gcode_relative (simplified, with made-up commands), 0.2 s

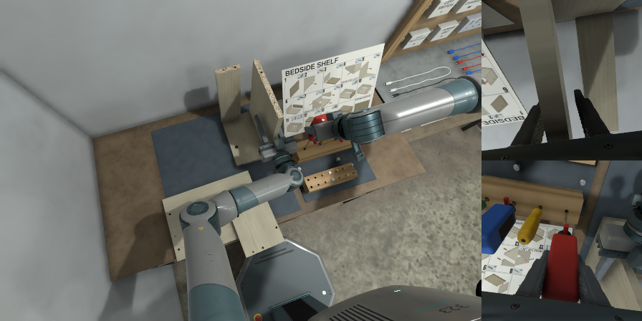R 582 -183 1080, 48 0 -88, 1 100 0, 42. L 706 -48 1027, 100 0 -1, 0 100 0, 45. Base. Camera 292 183 1810, 33 -11 -94, -31 -95 0

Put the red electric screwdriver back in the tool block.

T1 G91 G1 X0.2 Y0.3 Z-21.6 A0.0 B0.0 C0.0 S31.9
